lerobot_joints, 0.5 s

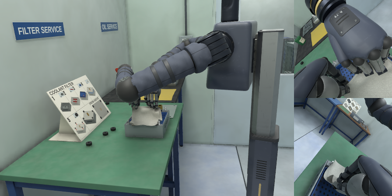R joints 83 32 -104 106 107 -37 -41, 406 25 989, -3 11 -99, -19 98 11, 0, tips 14 40 125, 21 51 126, 4 51 126, -12 48 122, -28 49 109. L joints 64 34 -73 97 80 -64 -22, 505 49 989, -3 9 -100, -19 98 10, 0, tips 15 -36 126, 19 -51 126, 4 -51 126, -12 -47 122, -27 -49 109. Torso joints 800. Base. Camera -134 1120 1396, 45 -84 -28, -89 -46 -6
{"right_j1.pos": 82.8, "right_j2.pos": 31.6, "right_j3.pos": -104.5, "right_j4.pos": 106.2, "right_j5.pos": 106.8, "right_j6.pos": -36.8, "right_j7.pos": -41.0, "right_grip.pos": 0, "right_thumb_x.pos": 13.6, "right_thumb_y.pos": 39.8, "right_thumb_z.pos": 125.3, "right_index_x.pos": 21.0, "right_index_y.pos": 51.4, "right_index_z.pos": 125.9, "right_middle_x.pos": 3.7, "right_middle_y.pos": 51.3, "right_middle_z.pos": 126.3, "right_ring_x.pos": -12.2, "right_ring_y.pos": 47.6, "right_ring_z.pos": 121.7, "right_little_x.pos": -27.9, "right_little_y.pos": 49.1, "right_little_z.pos": 109.3, "left_j1.pos": 63.8, "left_j2.pos": 33.6, "left_j3.pos": -73.1, "left_j4.pos": 96.5, "left_j5.pos": 80.5, "left_j6.pos": -64.5, "left_j7.pos": -22.0, "left_grip.pos": 0, "left_thumb_x.pos": 15.0, "left_thumb_y.pos": -36.2, "left_thumb_z.pos": 125.8, "left_index_x.pos": 19.2, "left_index_y.pos": -50.7, "left_index_z.pos": 125.6, "left_middle_x.pos": 4.1, "left_middle_y.pos": -51.0, "left_middle_z.pos": 126.1, "left_ring_x.pos": -12.2, "left_ring_y.pos": -47.3, "left_ring_z.pos": 122.0, "left_little_x.pos": -27.2, "left_little_y.pos": -49.0, "left_little_z.pos": 109.4, "t1.pos": 799.8, "forward.pos": 0.0, "left.pos": 0.0, "turn_left.pos": 0.0}

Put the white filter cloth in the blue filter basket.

{"right_j1.pos": 71.6, "right_j2.pos": 40.2, "right_j3.pos": -98.9, "right_j4.pos": 101.1, "right_j5.pos": 116.9, "right_j6.pos": -39.5, "right_j7.pos": -63.2, "right_grip.pos": 0, "right_thumb_x.pos": 16.4, "right_thumb_y.pos": 60.1, "right_thumb_z.pos": 117.7, "right_index_x.pos": 19.7, "right_index_y.pos": 38.9, "right_index_z.pos": 121.8, "right_middle_x.pos": 4.4, "right_middle_y.pos": 45.0, "right_middle_z.pos": 123.3, "right_ring_x.pos": -12.2, "right_ring_y.pos": 47.2, "right_ring_z.pos": 121.5, "right_little_x.pos": -27.8, "right_little_y.pos": 49.1, "right_little_z.pos": 109.3, "left_j1.pos": 64.3, "left_j2.pos": 21.0, "left_j3.pos": -77.6, "left_j4.pos": 84.6, "left_j5.pos": 74.9, "left_j6.pos": -66.0, "left_j7.pos": -19.5, "left_grip.pos": 0, "left_thumb_x.pos": 17.4, "left_thumb_y.pos": -60.0, "left_thumb_z.pos": 117.2, "left_index_x.pos": 19.4, "left_index_y.pos": -38.3, "left_index_z.pos": 120.8, "left_middle_x.pos": 4.7, "left_middle_y.pos": -44.4, "left_middle_z.pos": 123.1, "left_ring_x.pos": -12.2, "left_ring_y.pos": -47.3, "left_ring_z.pos": 122.0, "left_little_x.pos": -27.1, "left_little_y.pos": -49.0, "left_little_z.pos": 109.5, "t1.pos": 800.7, "forward.pos": 0.0, "left.pos": 0.0, "turn_left.pos": 0.0}
